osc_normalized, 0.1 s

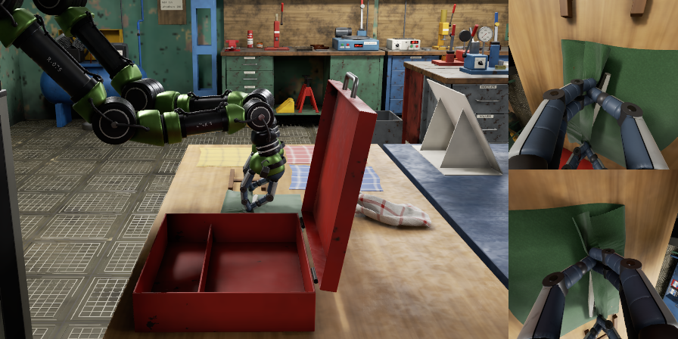R 635 -89 45, -37 0 -93, -93 0 37, 0, tips 0 -4 145, 12 3 146, -12 4 147. L 637 73 47, -37 0 -93, 93 -1 -37, 0, tips 0 -1 142, 12 -4 146, -12 -2 145. Base. Camera 671 -1552 545, -2 96 -27, 100 2 0

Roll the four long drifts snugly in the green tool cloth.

[0.013, -0.002, 0.007, 0.002, -0.006, 0.000, 1.00, 0.000, 0.000, 0.000, 0.000, 0.000, 0.000, 0.000, 0.000, 0.000, 0.032, -0.001, 0.009, 0.002, -0.012, 0.000, 1.00, 0.000, 0.000, 0.000, 0.000, 0.000, 0.000, 0.000, 0.000, 0.000, 0.000, 0.000, 0.000]
